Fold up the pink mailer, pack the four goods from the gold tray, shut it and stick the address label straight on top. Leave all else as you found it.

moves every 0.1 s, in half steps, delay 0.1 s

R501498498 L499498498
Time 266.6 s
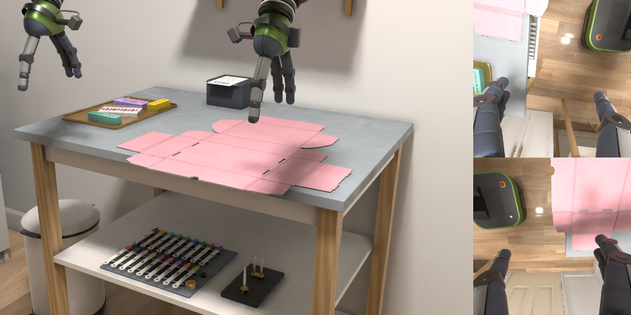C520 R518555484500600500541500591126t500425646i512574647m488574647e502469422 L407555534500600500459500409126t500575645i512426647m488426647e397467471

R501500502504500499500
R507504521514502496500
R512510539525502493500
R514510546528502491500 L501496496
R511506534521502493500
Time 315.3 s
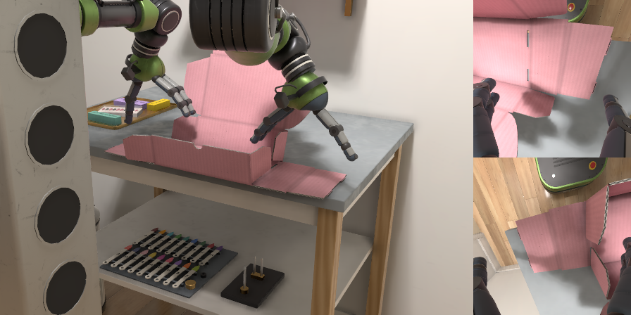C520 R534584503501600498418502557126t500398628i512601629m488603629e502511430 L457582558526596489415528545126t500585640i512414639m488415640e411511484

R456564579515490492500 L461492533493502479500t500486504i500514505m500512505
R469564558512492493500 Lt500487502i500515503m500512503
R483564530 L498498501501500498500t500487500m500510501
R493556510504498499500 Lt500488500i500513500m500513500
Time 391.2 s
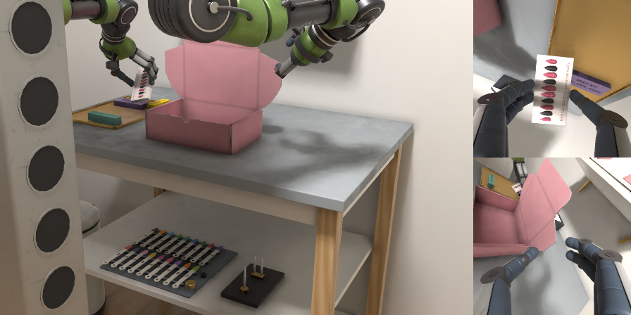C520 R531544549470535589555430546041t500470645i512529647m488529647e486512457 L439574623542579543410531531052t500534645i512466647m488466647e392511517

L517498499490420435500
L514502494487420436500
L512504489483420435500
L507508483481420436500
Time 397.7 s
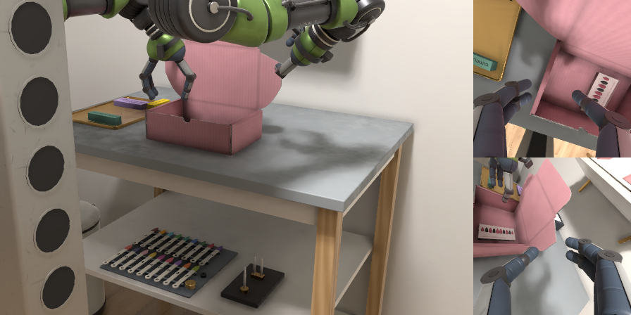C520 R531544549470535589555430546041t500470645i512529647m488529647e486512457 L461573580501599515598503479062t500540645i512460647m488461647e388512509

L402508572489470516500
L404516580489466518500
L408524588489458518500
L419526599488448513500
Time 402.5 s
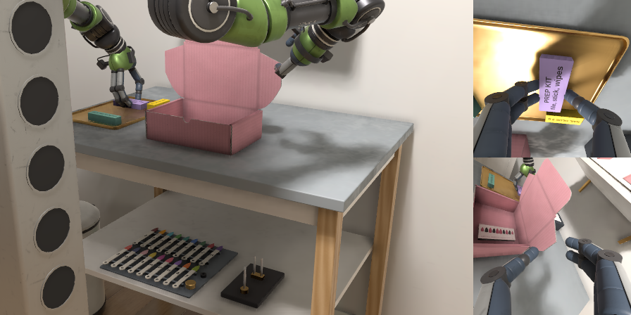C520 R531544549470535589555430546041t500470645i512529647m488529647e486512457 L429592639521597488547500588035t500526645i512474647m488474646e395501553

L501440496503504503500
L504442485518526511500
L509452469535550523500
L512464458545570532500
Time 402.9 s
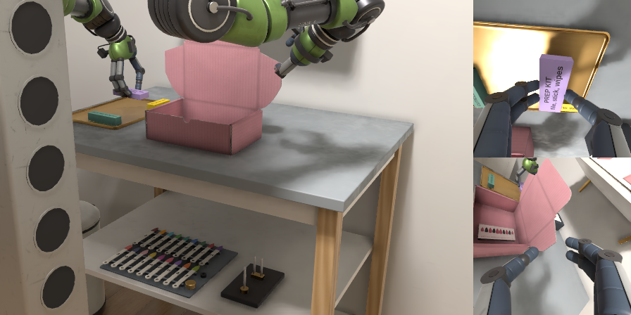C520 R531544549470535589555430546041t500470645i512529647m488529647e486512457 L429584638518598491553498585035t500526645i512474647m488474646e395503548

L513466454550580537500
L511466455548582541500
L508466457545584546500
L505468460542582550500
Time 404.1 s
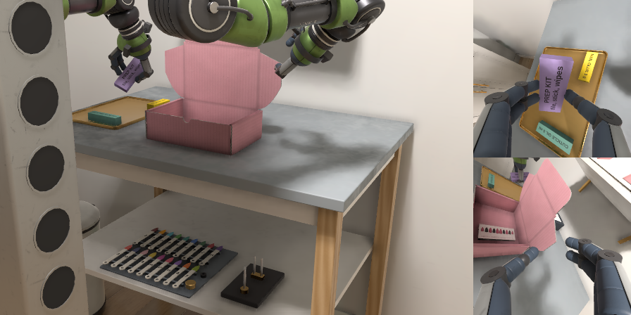C520 R531544549470535589555430546041t500470645i512529647m488529647e486512457 L432569621475576561583548474035t500526645i512474647m488474646e392511516

L503484461513578570500
L505486462510576572500
L506488458508576573500
L508490457507574575500
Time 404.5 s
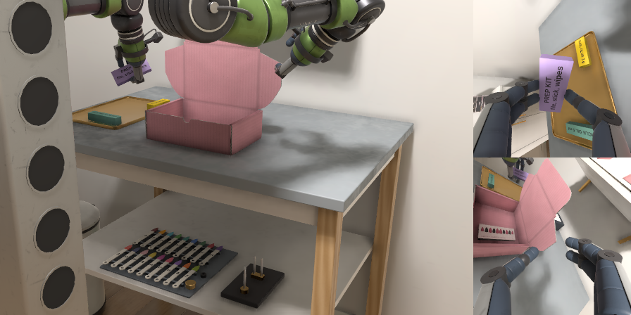C520 R531544549470535589555430546041t500470645i512529647m488529647e486512457 L433567616478561576542576451035t500526645i512474647m488474646e389512511

L509492455505574576500
L513496454502572578500
L517496455501572577500
L522496454499572577500
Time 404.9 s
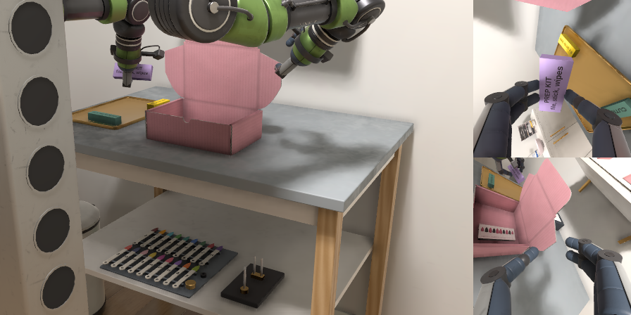C520 R531544549470535589555430546041t500470645i512529647m488529647e486512457 L435565609488552585485583447035t500526645i512474647m488474646e387512508

L526496453495572576500
L532496453490570576500
L539496451486570577500
L544496450482568578500
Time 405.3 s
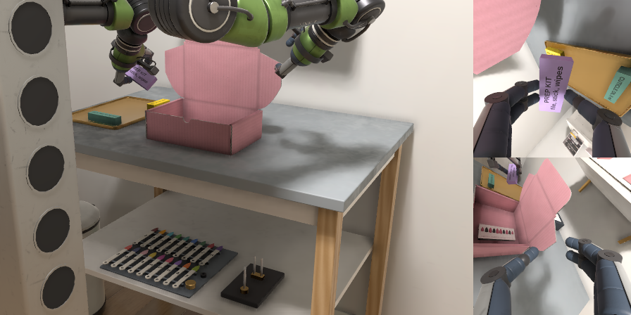C520 R531544549470535589555430546041t500470645i512529647m488529647e486512457 L439565602500552585434564461035t500526645i512474647m488474646e385512506

L547496447476568576500
L550498444470566575500
L555504439462564572500
L565510435453564568500
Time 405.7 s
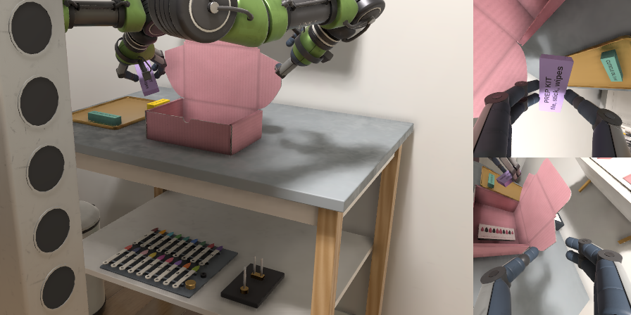C520 R531544549470535589555430546041t500470645i512529647m488529647e486512457 L447565593506565576404526486035t500526645i512474647m488474646e387512508

L573520434447564562500
L582530434442564548500
L589540436442560535500
L599548439441558518500
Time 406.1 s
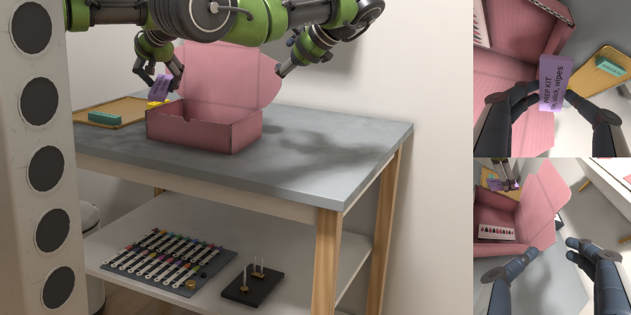C520 R531544549470535589555430546041t500470645i512529647m488529647e486512457 L459569583505585552402494518035t500526645i512474647m488474646e396511513

L602556442444556507500
L577566458456540500500
L543574475
L515580490
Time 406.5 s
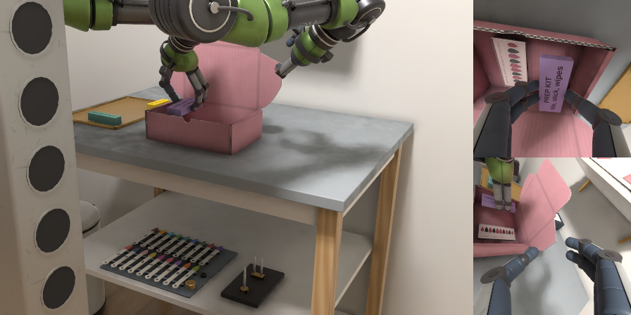C520 R531545549470535589555430546041t500470645i512529647m488529647e486512457 L474578574510596524411498545035t500526645i512474647m488474646e406510517

L501578496
L499566498
L498546499
L498526499
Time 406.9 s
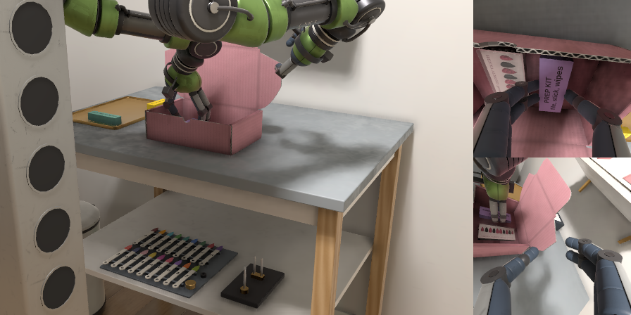C520 R531544549470535589555430546041t500470645i512529647m488529647e486512457 L476590573511597521412500547035t500526645i512474647m488474646e410508519

hold
hold
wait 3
Lt500496499i500504499m500504499
Lt500499500i500501500m500501500
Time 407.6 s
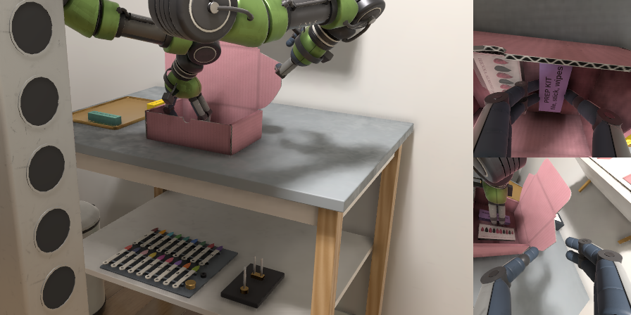C520 R531544549470535589555430546041t500470645i512529647m488529647e486512457 L476593573511597521412500547035t500526645i512474647m488474646e411508519

Lt500501500i500498500m500498500
Lt500503500i500497500m500497500
Lt500504500i500496500m500496500
Li500496500m500496500
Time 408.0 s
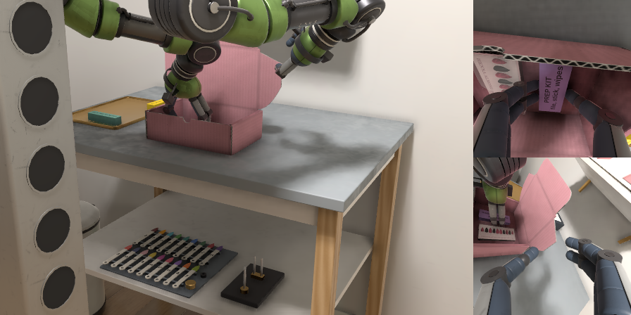C520 R531544549470535589555430546041t500470645i512529647m488529647e486512457 L475593573511597521412500547040t500529645i512472647m488472647e411508519

Li500496500
hold
L498496499
L498492499
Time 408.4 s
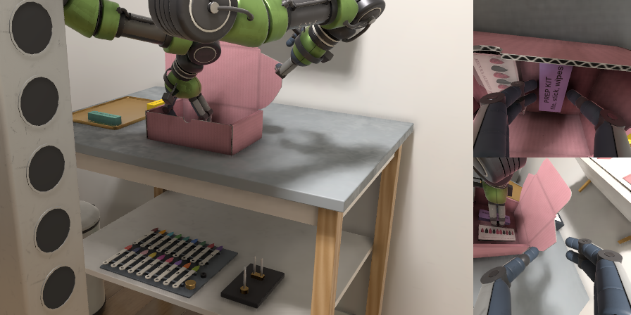C520 R531544549470535589555430546041t500470645i512529647m488529647e486512457 L475593573511597521412500547046t500531645i512469647m488469647e411508519

L498474499
L498448499t500501500
L499424498
L497412497
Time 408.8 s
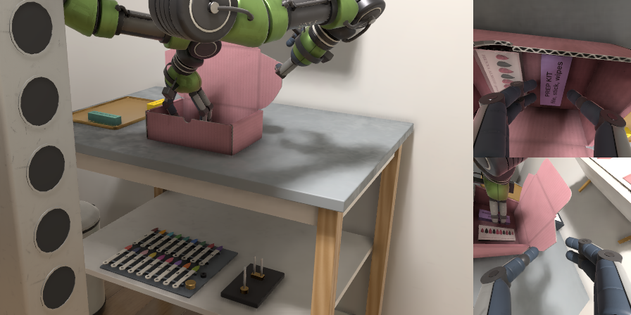C520 R531545549470535589555430546041t500470645i512529647m488529647e486512457 L476588573511597521412500547047t500532645i512468647m488468647e410509519

L486416513
L467434541498500501500
L445454567496498501500
L427468587494496498500
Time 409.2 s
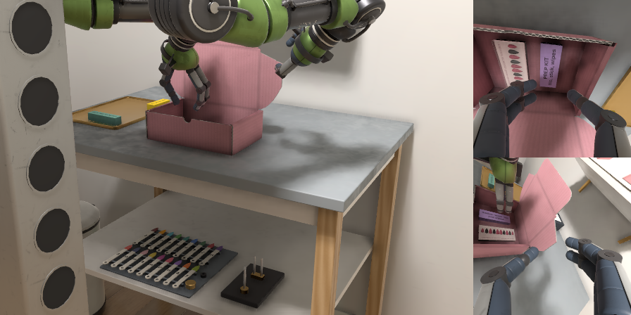C520 R531544549470535589555430545041t500470645i512529647m488529647e486512457 L473576576511597521412500547047t500532645i512468647m488468647e406509518

L417480593497496497500
L410494588497498497500
L408508580498502499500
L408518573498508506500
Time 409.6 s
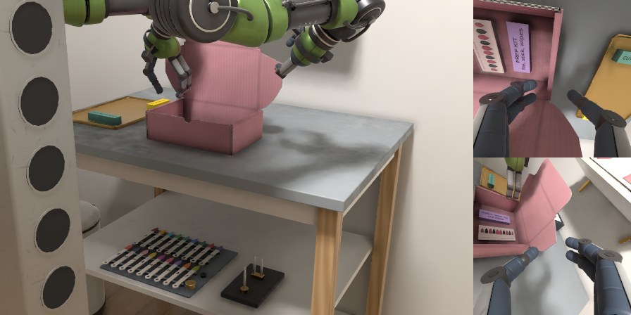C520 R531544549470535589555430546041t500470645i512529647m488529647e486512457 L460573591512598518411503546047t500532645i512468647m488468647e402510519

L412522572499512512500
L414524573500516521500
L427522581502516521500
L443516588503512520500
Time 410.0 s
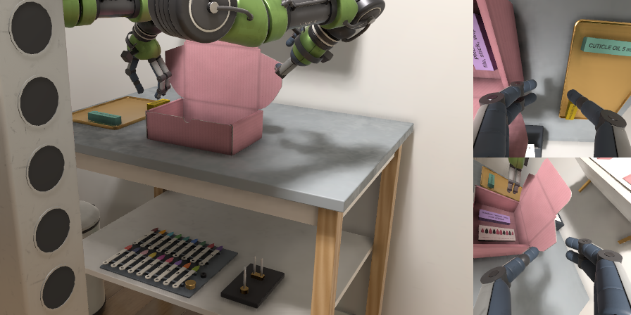C520 R531544549470535589555430546041t500470645i512529647m488529647e486512457 L446577602507598516414498551047t500532645i512468647m488468647e399510521

L470508597505506510500
L493502604508500502500
L517496613507494490500
L535490623508488479500
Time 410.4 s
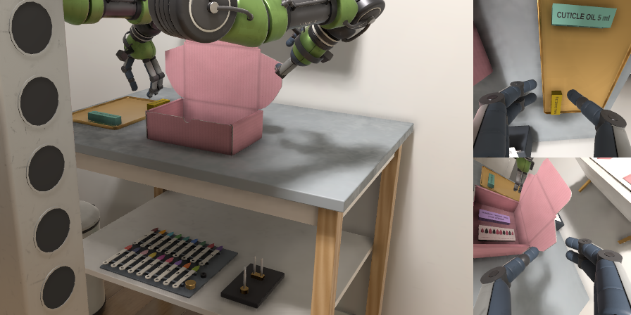C520 R531544549470535589555430546041t500470645i512529647m488529647e486512457 L441578618502598518416492554047t500532645i512468647m488468647e403508529

L537488609504486478500
L526488570503490484500
L511492532
hold
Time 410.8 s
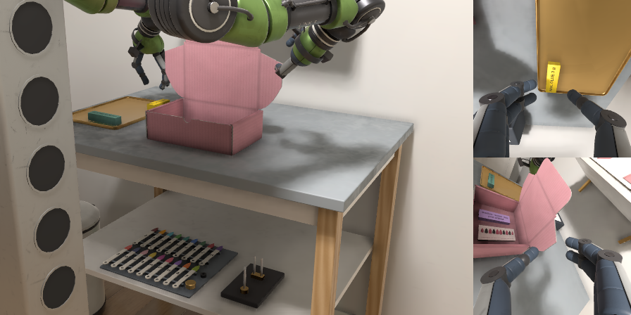C520 R531545549470535589555430546041t500470645i512529647m488529647e486512457 L447577634511597520413499549047t500532645i512468647m488468647e410503543

hold
hold
L505534510502502499500t500497501i500504500m500504500
L513568518t500498500i500502500m500502500
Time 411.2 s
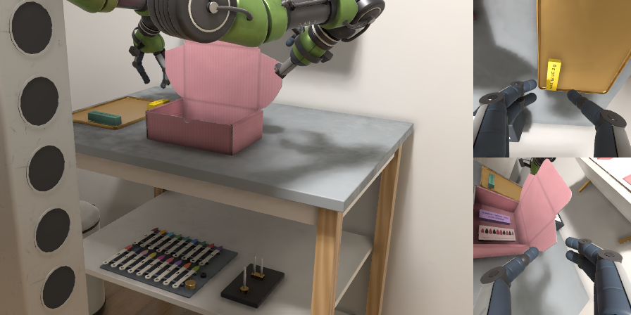C520 R531544549470535589555430545041t500470645i512529647m488529647e486512457 L447577634511597521413500548047t500532645i512468647m488468647e410502544

L513580518500504500500t500494499i500505499m500505499
L509568511t500499500i500501500m500501500
L496546505500502500500t500496500i500503500m500503500
L489528503t500500501m500501501
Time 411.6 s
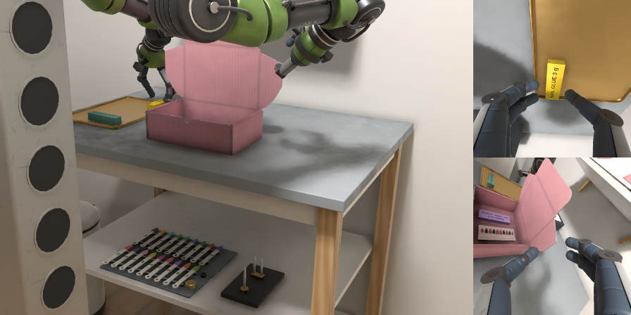C520 R531545549470535589555430546041t500470645i512529647m488529647e486512457 L449589637512597521413500550040t500528645i512472646m488472646e415498550

L489518503t500497500m500502500
L491512502t500501500m500501500
L496508501m500500499
L498504499m500499500
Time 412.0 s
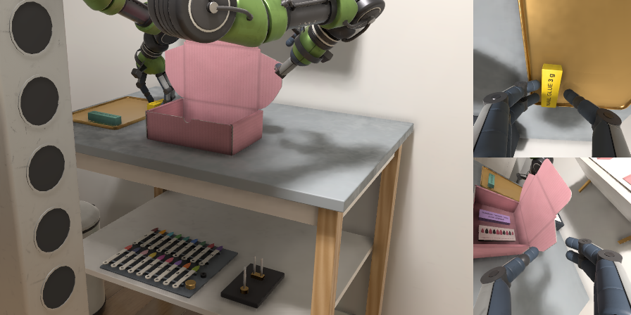C520 R531544549470535589555430545041t500470645i512529647m488529647e486512457 L448592638512597521413500550037t500527645i512474646m488473647e416496553

Li500499500m500499500
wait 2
Lt500496500i500505500m500505500
Li500505500
Lt500496500
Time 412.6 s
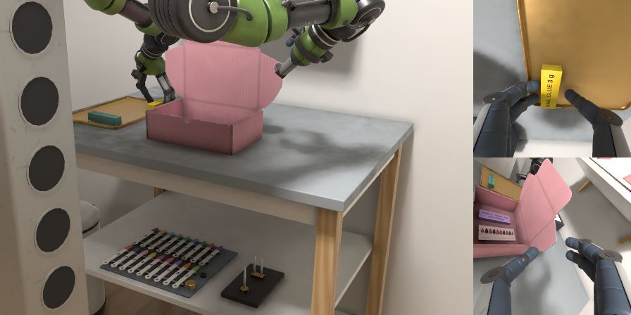C520 R531544549470535589555430546041t500470645i512529647m488529647e486512457 L448592638512597521413500550037t500528645i512474646m488474646e416495554

Lt500496500i500505500m500505500
Lt500496500i500505500m500504500
Lt500496500i500505500m500505500
Lt500496500i500505500m500505500
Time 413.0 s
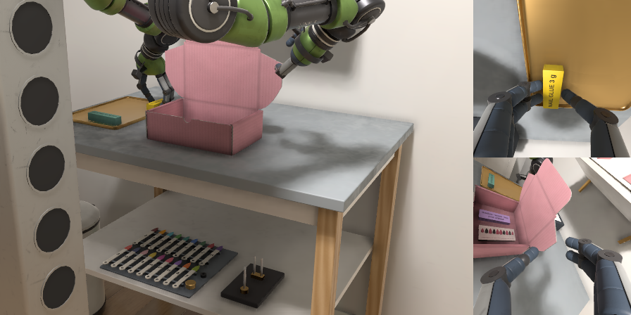C520 R531544549470535589555430546041t500470645i512529647m488529647e486512457 L448592638512597521413500550026t500522645i512479647m488480646e416495554

Lt500501500i500502500m500501500
Lt500497499i500503499m500502499
Lt500494498i500505498m500504498
Lt500491497i500507498m500506498
hold
Li500507498
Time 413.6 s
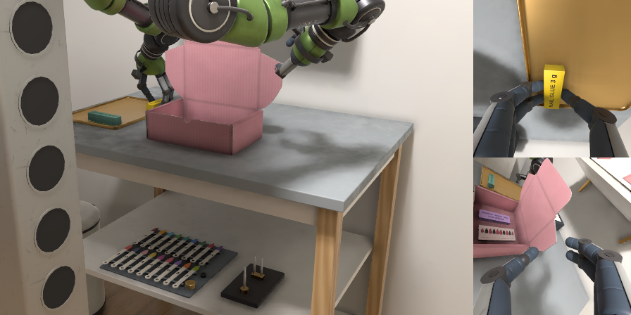C520 R531544549470535589555430546041t500470645i512529647m488529647e486512457 L448593638512597521413500550022t500520645i512481647m488482646e416495554

Lm500506498
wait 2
L498488499
L498476499
L498454499
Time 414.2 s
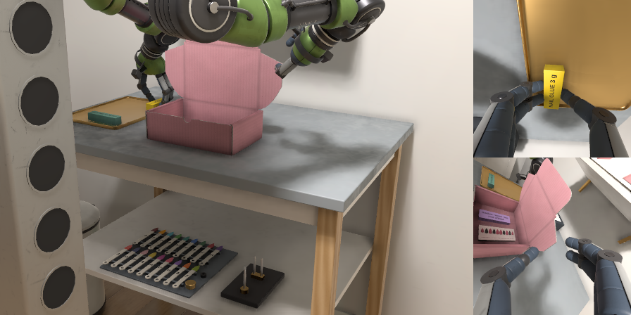C520 R531544549470535589555430546041t500470645i512529647m488529647e486512457 L448592638512597521413500550022t500520645i512481647m488482646e416495554

L500440492501496498500
L499448460501482490500
L501466425503466482500
L494484398502456480500
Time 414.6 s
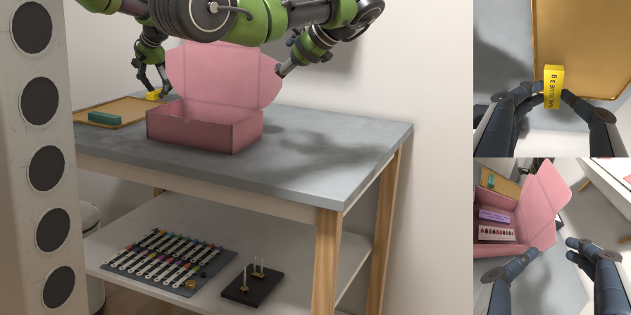C520 R531544549470535589555430546041t500470645i512529647m488529647e486512457 L448584636513597522411502546022t500520645i512481647m488482646e413499548

L487494388501454482500
L478498388501458488500
L474500388499464496500
L477492391501476504500
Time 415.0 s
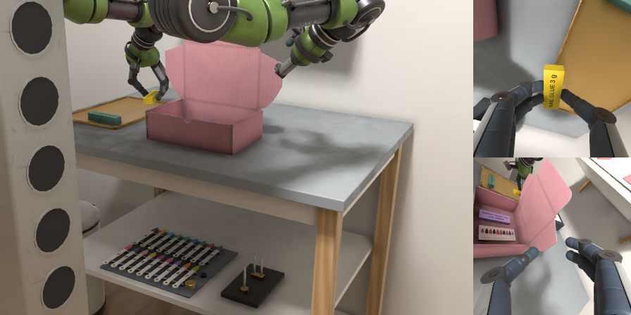C520 R531544549470535589555430545041t500470645i512529647m488529647e486512457 L446583619516595527403510523022t500520645i512481647m488482646e405507533

L487482392501488513500
L514464396503504518500
L540450399503516520500
L565446411504522516500
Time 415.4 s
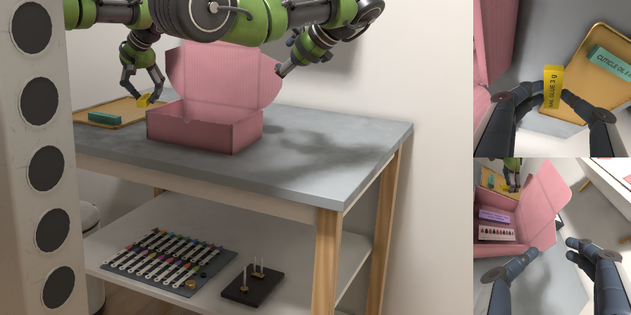C520 R531544549470535589555430546041t500470645i512529647m488529647e486512457 L445580602509595529402504517022t500520645i512481647m488482646e400510522

L579452421503524511500
L587466429501522504500
L592480435499520502500
L596494436496516499500
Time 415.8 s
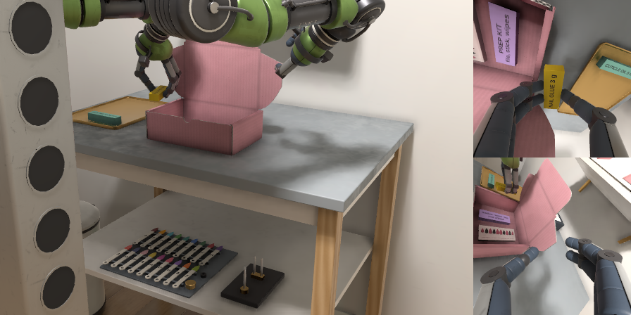C520 R531544549470535589555430546041t500470645i512529647m488529647e486512457 L458573589506595530404497530022t500520645i512481647m488482646e400510518

L601504433496514499500
L607512427495514496500
L613520418492516498500
L618524409490518499500
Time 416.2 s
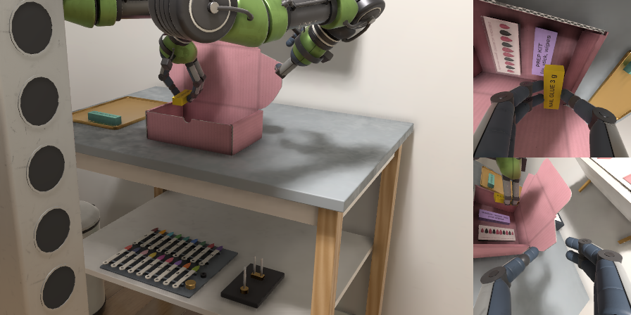C520 R531544549470535589555430546041t500470645i512529647m488529647e486512457 L474573579509596528407498537022t500520645i512481647m488482646e407509519

L614528408489520501500
L581550430
L543572458
L513572483498504499500
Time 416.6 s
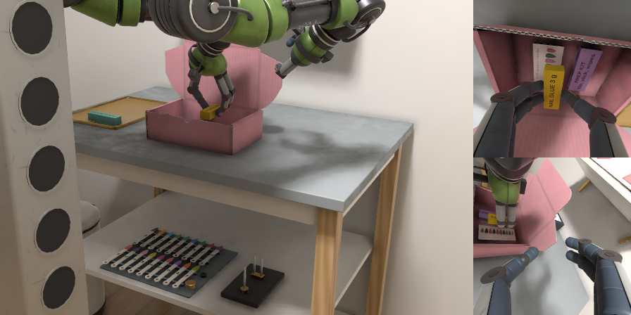C520 R531545549470535589555430546041t500470645i512529647m488529647e486512457 L491579566510597522411499546022t500520645i512481647m488482646e420506519

L502554494
L498530499
hold
hold
